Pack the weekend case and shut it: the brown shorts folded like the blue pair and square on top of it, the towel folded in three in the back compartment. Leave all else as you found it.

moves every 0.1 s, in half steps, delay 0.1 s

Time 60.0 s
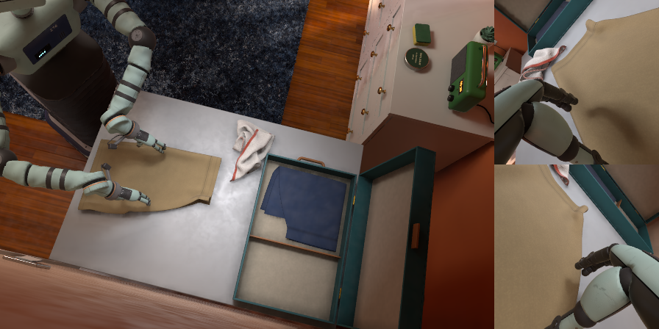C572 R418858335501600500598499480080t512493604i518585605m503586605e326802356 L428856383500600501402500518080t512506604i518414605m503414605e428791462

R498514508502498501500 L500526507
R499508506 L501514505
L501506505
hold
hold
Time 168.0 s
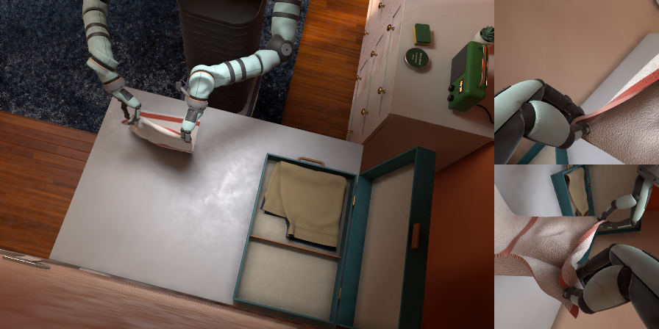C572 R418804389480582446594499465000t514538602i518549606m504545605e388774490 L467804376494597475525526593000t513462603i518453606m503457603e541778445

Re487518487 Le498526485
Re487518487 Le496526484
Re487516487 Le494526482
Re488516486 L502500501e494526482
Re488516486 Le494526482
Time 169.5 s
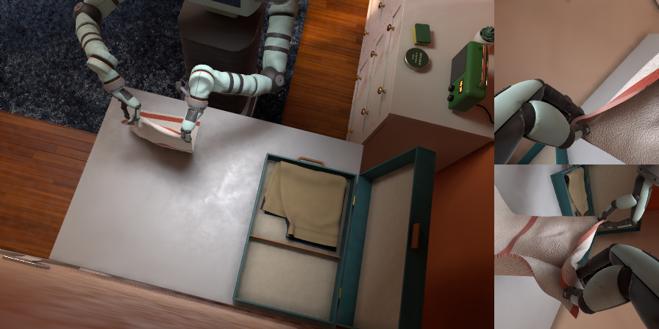C572 R418804389481582446594499465000t514538602i518549606m504545605e377793481 L467804376493597475525526593000t513462603i518453606m503457603e537805432

Re495508485 Le489514484
Re497506486 Le489512487
Re498506487 L503504502e490510489
R501504503e500504488 Le492508490
Re500502488
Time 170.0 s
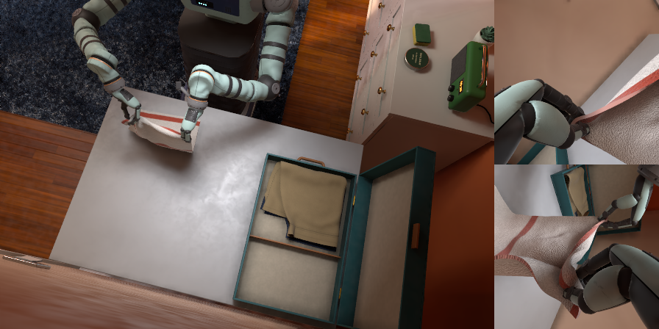C572 R418804389481582446594499465000t514538602i518549606m504545605e374797478 L467804376493597475525526593000t513462603i518453606m503457603e534812428

hold
hold
L502504504
hold
hold
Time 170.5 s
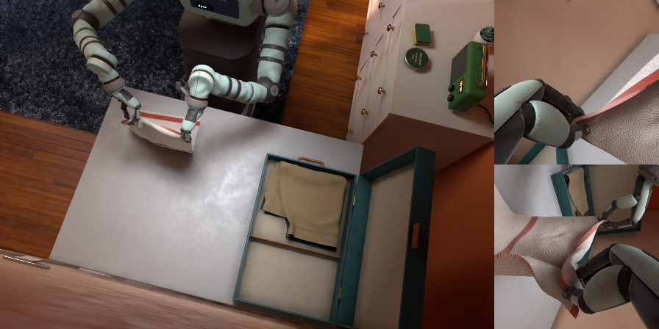C572 R418804389481582446594499465000t514538602i518549606m504545605e374798478 L467804376494597475525526593000t513462603i518453606m503457603e533813428

R502504501
hold
hold
hold
R502502504
R502502508 L503502507 B502500500
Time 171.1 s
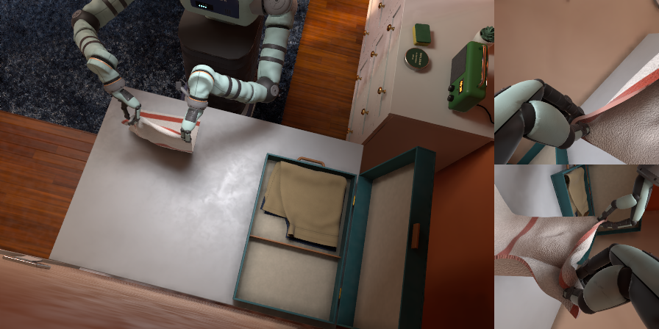C572 R418804389481582446594499465000t514538602i518549606m504545605e374798478 L467804376494597475525526593000t513462603i518453606m503457603e533813428

R503504511 L504502509 B504499501
R503504511 L503504511 B506499502
R502504515 L503504514 B508499502
R504502521 L506502518 B509498502
R506502525 L505502522500502500500 B510498503
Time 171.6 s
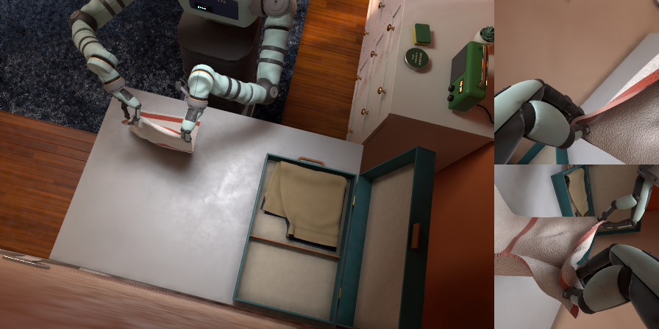C572 R418804389481582446594499466000t514538602i518549606m504545605e371798476 L467804376494597475525526593000t513462603i518453606m503457603e532815425

R506502529502502501500 L505502526 B512498503
R506502529 L507504527 B513498503
R506504529 L507504527 B514497504
R506504532500500500500 L508502529500502500500 B515497504
R507502535500502500500 L507502530 B515497504
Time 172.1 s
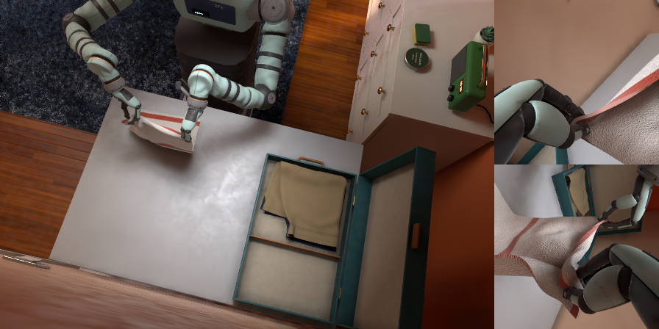C572 R418804389481582446594500466000t514538602i518549606m504545605e366798473 L467804376493597475524526593000t513462603i518453606m503457603e531818422

R507502535 L506502532500502500500 B515497504
R507502535 L506502532 B516497504
R507502535500502500500 L507502530 B516498504
R506502532 L507502527501502498500 B515498504
R507502530e493496508 L507502527e488506500 B514497504
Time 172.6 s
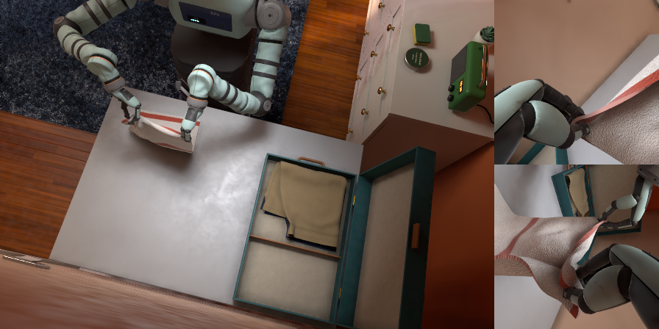C572 R418804390481582446594499465000t514538602i518549606m504545605e359797469 L467804376493596474524527593000t513462603i518453606m503457603e527823418

R507502530e494498506 L507502527 B513497504
R504502528 L506502525500500500500 B512498503
R504500524500502500500 L505500522 B510498503
R506502520 L506502518500502500500 B509498503
R505502519 L507502516 B508499502
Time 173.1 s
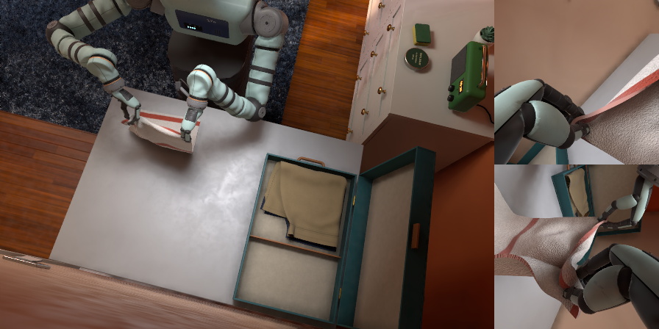C572 R418804389481582446594499465000t514538602i518549606m504545605e355797464 L467804376493596475524526593000t513462603i518453606m503457603e523826414

R503502514 L504502512 B506499501
R504502509 L505502508 B504499501
R503500507
L502500504
hold
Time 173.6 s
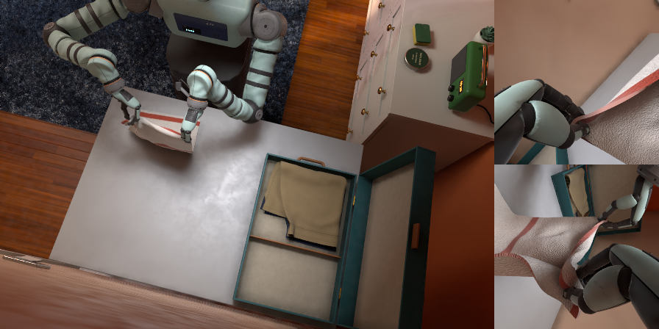C572 R418805389481582446594499466000t514538602i518549606m504545605e353796462 L467804376494597475525526593000t513462603i518453606m503457603e521828413

hold
hold
R502502501
hold
hold
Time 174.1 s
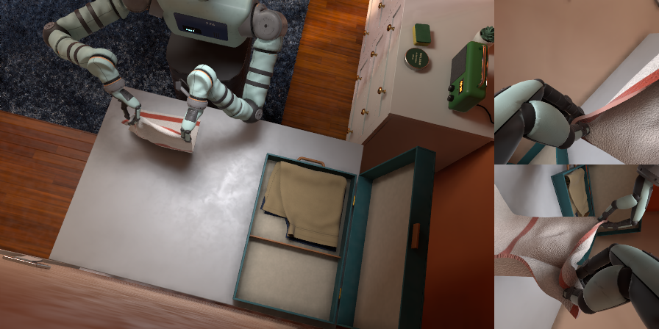C572 R418804389481582446594499466000t514538602i518549606m504545605e353796462 L467804376494597475525526593000t513462603i518453606m503457603e520828413

hold
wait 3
R500506496 L501508498
R498512492 L500514493497500501500
R498518487 L500518488495500501500
R498520485 L499520486
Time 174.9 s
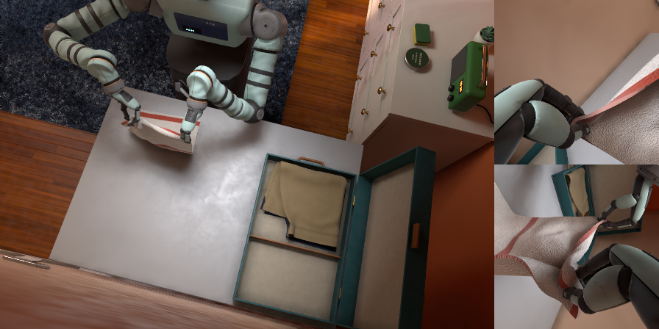C572 R418805388481582446594499466000t514538602i518549606m504545605e353797462 L466805375494596474525527593000t513462603i518453606m503457603e523828413

R495522481 L499522483493500503500
R494524480 L497526482493502503500
R495526481 L497528482493502503500
R495526478 L496528479493500503500
R495526478 L495528481493500503500
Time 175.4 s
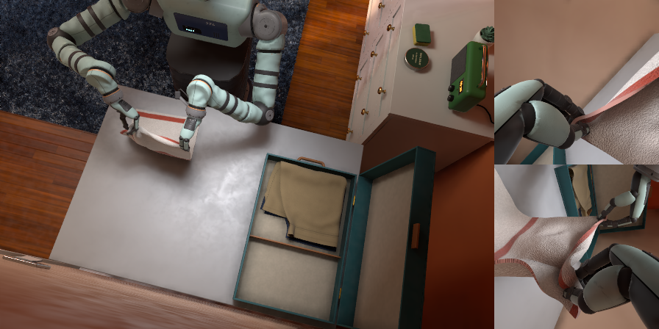C572 R416812382481582446594499466000t514538602i518549606m504545605e355802461 L465811370492595469524532591000t513462603i518453606m503457603e532827411

R495526478 L495528481492500502500
R493526477 L498528480492500502500
R495526478501500503500 L497528482493500503500
R495524478 L495528481493502503500
R495524478 L496528479493502503500e518490494
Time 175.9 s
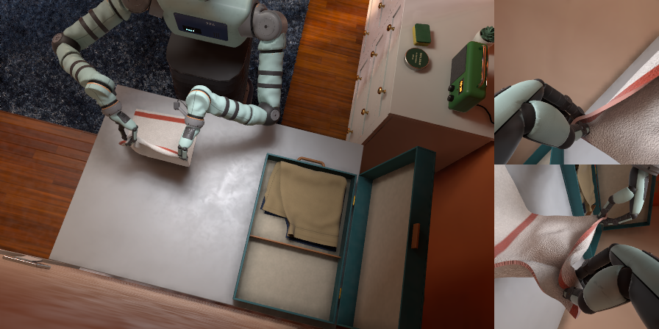C572 R414819375481582446594500466000t514538602i518549606m504545605e358806459 L463819364491592463524538589000t513462603i518453606m503457603e537827411

R495526478 L496528479496500502500e513490494
R495526478 L497528482496500502500
R495526478 L495528481
R494526480 L496528479
R495526481 L496526479500500500500
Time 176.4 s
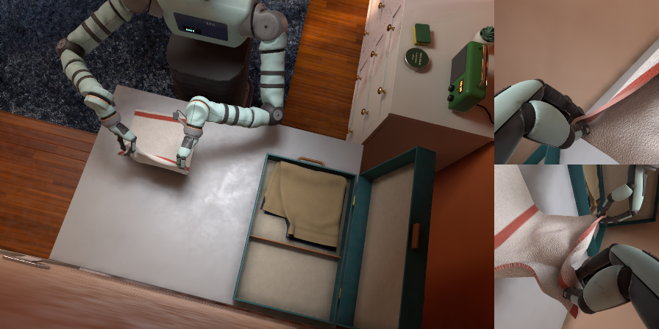C572 R412826368480582447594500466000t514538602i518549606m504545605e361810457 L461826358489591459523542588000t513462603i518453606m503457603e540826411

R496526479 L496528479
R495528478 L496528479
R495528478 L495526481
R496526479 L495526481
R494526480 L495526481
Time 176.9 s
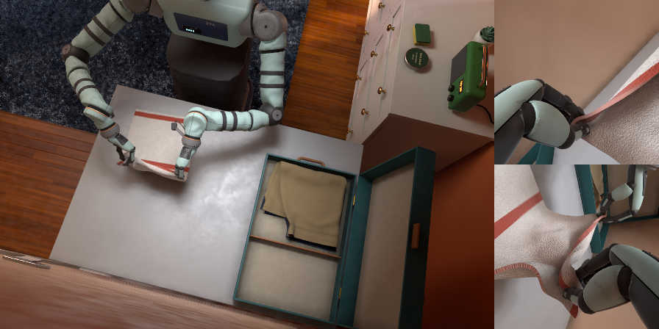C572 R411833362480582447594500466000t514538602i518549606m504545605e364814454 L460833351489591459523542588000t513462603i518453606m503457603e539826411

R494526480 L496526479
R495526478 L496526479
R495526478 L497526482e495488492
R496526479 L497528482
R496526479 L496526479
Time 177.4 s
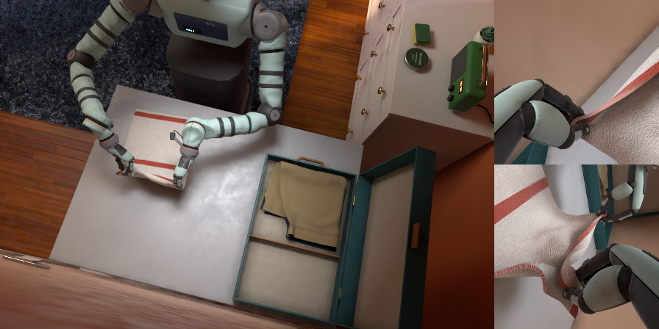C572 R409840355480582447594500466000t514538602i518549606m504545605e368816451 L458841345489591459524542588000t513462603i518453606m503457603e538825410

R495526481 L495526481
R495526481 L497526482
R495528481 L497528482
R495528481 L495528481
R495528481 L495526481
